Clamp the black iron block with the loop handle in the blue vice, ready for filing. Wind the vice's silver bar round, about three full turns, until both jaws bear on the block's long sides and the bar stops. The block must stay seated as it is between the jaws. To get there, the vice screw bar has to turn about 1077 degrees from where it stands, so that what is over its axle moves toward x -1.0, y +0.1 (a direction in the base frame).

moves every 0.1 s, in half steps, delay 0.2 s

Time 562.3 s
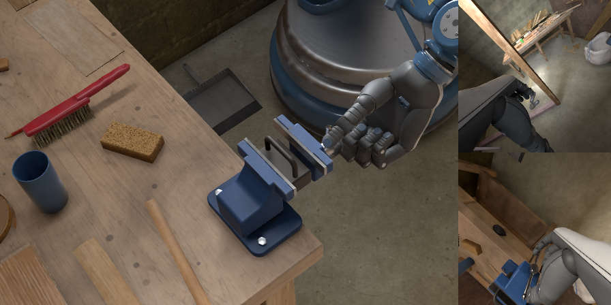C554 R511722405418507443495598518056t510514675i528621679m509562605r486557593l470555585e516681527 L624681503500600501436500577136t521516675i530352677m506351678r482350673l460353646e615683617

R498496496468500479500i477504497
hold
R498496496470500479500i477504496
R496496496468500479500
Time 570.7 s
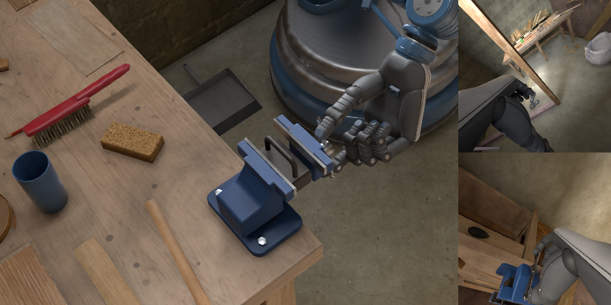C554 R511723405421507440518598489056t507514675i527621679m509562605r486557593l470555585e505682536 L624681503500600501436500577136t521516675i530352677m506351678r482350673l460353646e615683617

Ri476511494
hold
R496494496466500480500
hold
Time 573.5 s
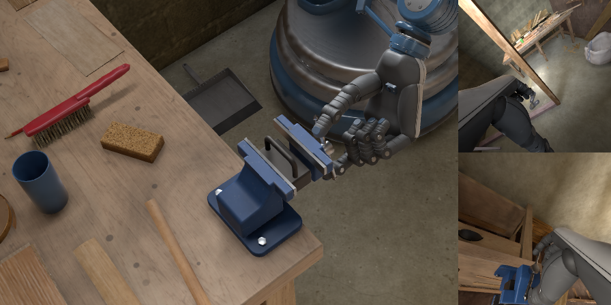C554 R511723405421507439525595479055t506514675i527621679m509562605r486557593l470555585e503682540 L624681503500600501436500577136t521516675i530352677m506351678r482350673l460353646e615683617

Ri476512494
R496492496468502479500
R496494496467502477500
hold
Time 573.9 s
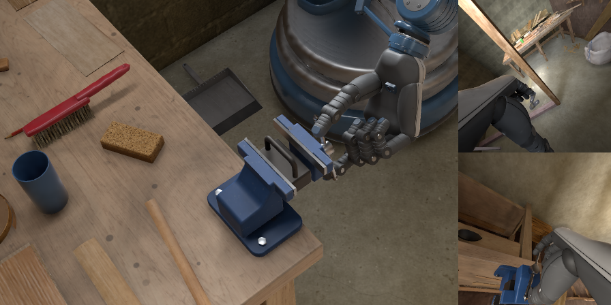C554 R511723405421507439525594478056t506514675i527621678m509562605r486557593l470555585e502682541 L624681503500600501436500577136t521516675i530352677m506351678r482350673l460353646e615683617

Rt540490500
R496494496467500477500
hold
hold
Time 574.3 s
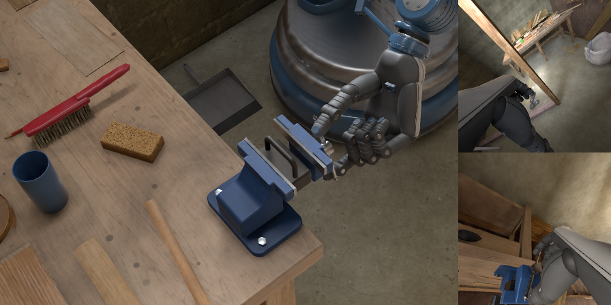C554 R511723405421507439526594476055t506515675i527621678m509562605r486557593l470555585e503682541 L624681503500600501436500577136t521516675i530352677m506351678r482350673l460353646e615683617

R496494496470502479500i476511495
R496494496467502477500
Rt540489501i476511496e473498525
hold
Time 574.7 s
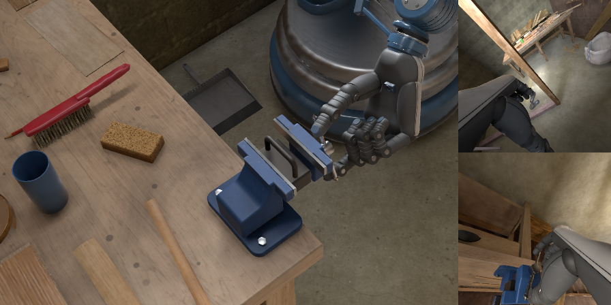C554 R511723405421507439527593475055t506515675i527621678m509562605r486557593l470555585e502683542 L624681503500600501436500577136t521516675i530352677m506351678r482350673l460353646e615683617

R496494496468500479500t540489501
Rt540489500
R496492496468502479500
Ri476512495
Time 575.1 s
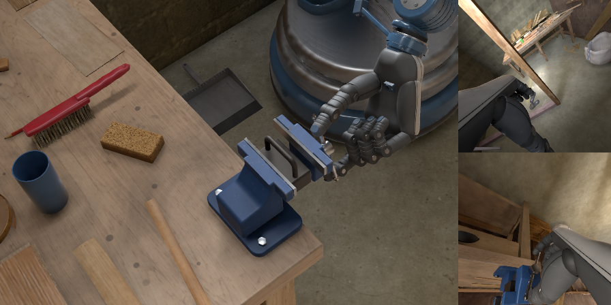C554 R511723405422507438528592474056t505514675i527621679m509562605r486557593l470555585e500682541 L624681503500600501436500577136t521516675i530352677m506351678r482350673l460353646e615683617

R496492496468502479500
R496492496468502479500
R496492496468502479500
R496492496468502479500
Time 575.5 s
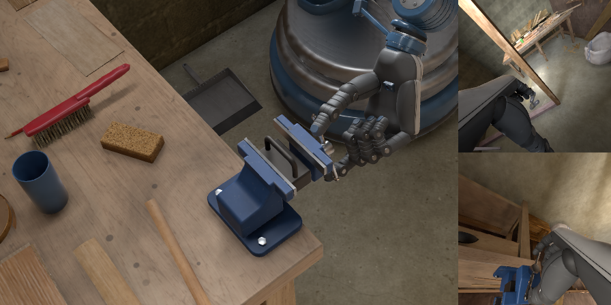C554 R511723405422507438529592473055t505515675i527621679m509562605r486557593l470555585e500682542 L624681503500600501436500577136t521516675i530352677m506351678r482350673l460353646e615683617

R496492496468502479500
R496492496468502479500
R496492496468502479500
hold
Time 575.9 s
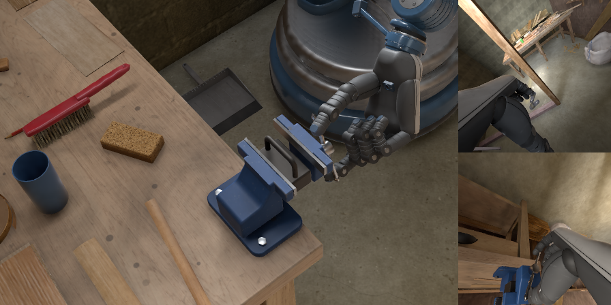C554 R511723405421507439530591472055t505515675i527621679m509562605r486557593l470555585e500682542 L624681503500600501436500577136t521516675i530352677m506351678r482350673l460353646e615683617

Ri476512494
hold
hold
R496494496470500479500
R496494498468500479500
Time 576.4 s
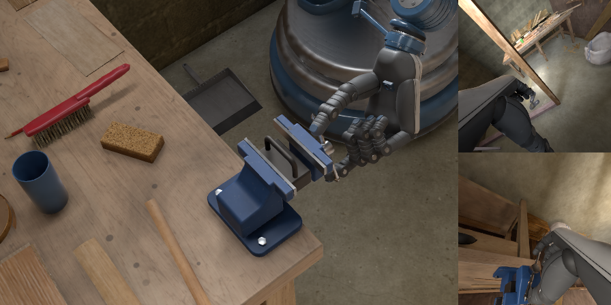C554 R511723405421507439530591471055t506515675i527621678m509562605r486557593l470555585e500682543 L624681503500600501436500577136t521516675i530352677m506351678r482350673l460353646e615683617

R496492498467502477500i476512495
hold
R496494496467502477500t540488500
hold
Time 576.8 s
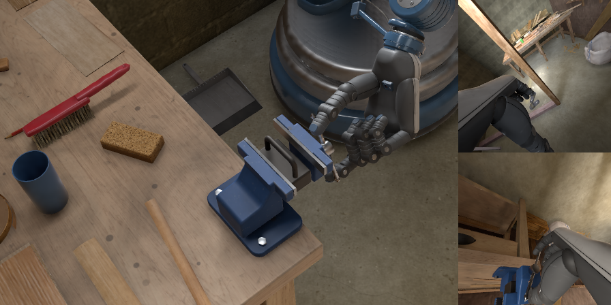C554 R511723405422506438532590469055t505515675i527621678m509562605r486557593l470555585e499682543 L624681503500600501436500577136t521516675i530352677m506351678r482350673l460353646e615683617

R496492498467500477500
R494492497467502477500t540488500
R496492496467502477500t540488501
R496492496467502477500t540487501
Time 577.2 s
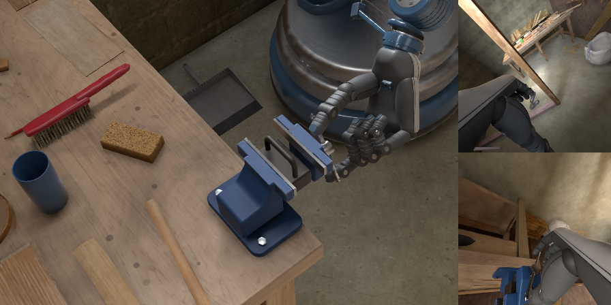C554 R511723405422506438533589468055t505515674i527621678m509562605r486557593l470555585e499682544 L624681503500600501436500577136t521516675i530352677m506351678r482350673l460353646e615683617

R496492496465500478500
R494492497465500478500t540487501
hold
R494492497467502475500t540487501i476513496
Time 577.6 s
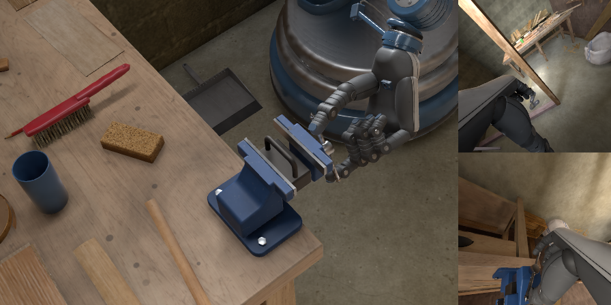C554 R511723405422506438534588466055t504515674i527621678m509562605r486557593l470555585e499682545 L624681503500600501436500577136t521516675i530352677m506351678r482350673l460353646e615683617

R496492496465502476500
Rt542487500
R493492495465500478500t542487501
R493492495465502476500i476513494
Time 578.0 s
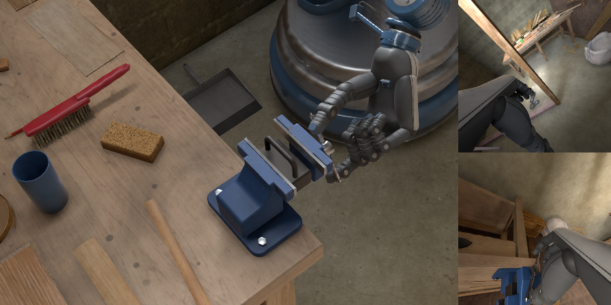C554 R511723405422506438535586464055t503515674i527621679m509562605r486557593l470555585e498682546 L624681503500600501436500577136t521516675i530352677m506351678r482350673l460353646e615683617

Rt540488501
R493492495465502478500
hold
R493492495467502477500t544488501i476514494
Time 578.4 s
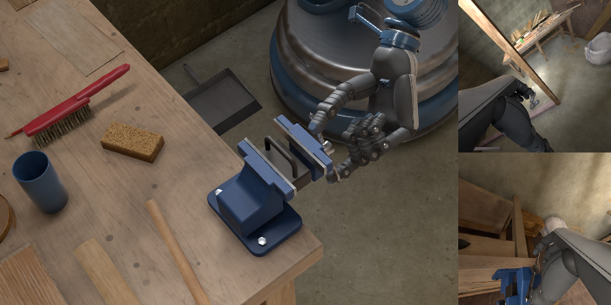C554 R511723405422506438536585463055t502515674i527620679m509562605r486557593l470555585e498682546 L624681503500600501436500577136t521516675i530352677m506351678r482350673l460353646e615683617

R493490495467502477500e485498526
Re476496521
R493492495467500477500t544488501i475514494
R493492495467500475500t540488501
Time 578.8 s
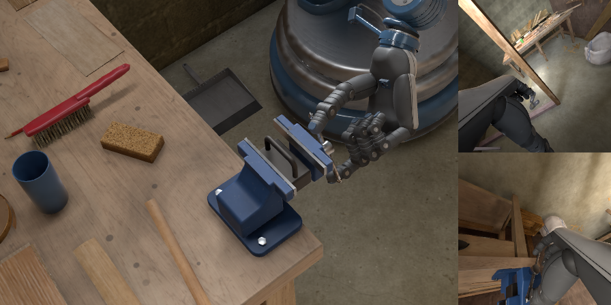C554 R511723405422506438537584461055t502515674i527621679m509562605r486557593l470555585e497682547 L624681503500600500436500577136t521516675i530352677m506351678r482350673l460353646e615683617

R493490495467502475500t544488501i475515494
hold
R493492495467502477500
R493492495467500477500
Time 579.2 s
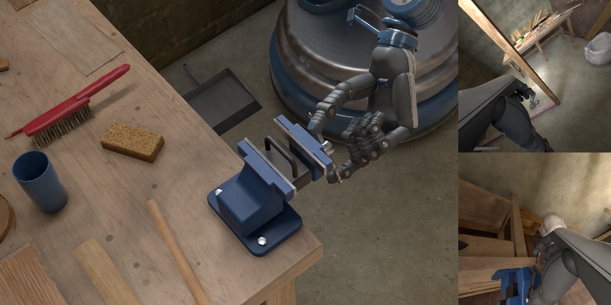C554 R511723405422505438538583460055t502515674i527621678m509562605r486557593l470555585e495682546 L624681503500600500436500577136t521516675i530352677m506351678r482350673l460353646e615683617

R493492495467500477500t544488501
R493492495467500477500
hold
R493490495467502477500
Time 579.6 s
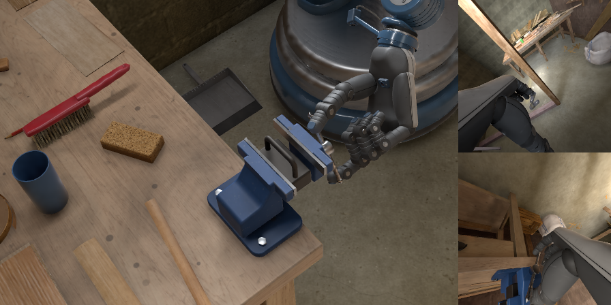C554 R511723405422505438539582459055t502515674i527621678m509562605r486557593l470555585e495682547 L624681503500600500436500577136t521516675i530352677m506351678r482350673l460353646e615683617

hold
R493492495467500477500
R493492495467500477500i475515494e483498526
R493490495467500477500t544489501e476494521
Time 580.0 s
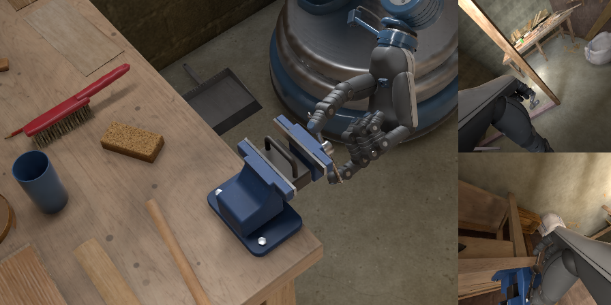C554 R511723405422506438540581457055t501515674i527621678m509562605r486557593l470555585e496682547 L624681503500600501436500577136t521516675i530352677m506351678r482350673l460353646e615683617

Rt544489502i475516495e482496524
R493490495467500477500
Ri475516494
R493492495
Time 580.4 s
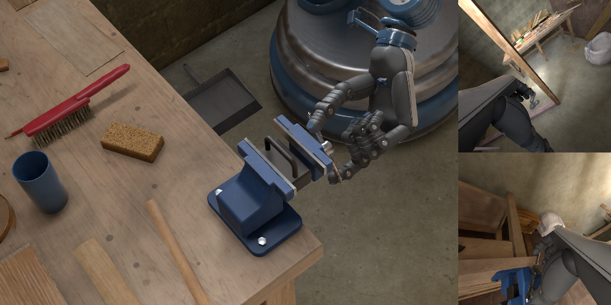C554 R511723405422506438540580456055t501515674i527621679m509562605r486557593l470555585e493681546 L624681503500600500436500577136t521516675i530352677m506351678r482350673l460353646e615683617

R493492495468500479500
Rt544488501
R493492495467500477500
hold
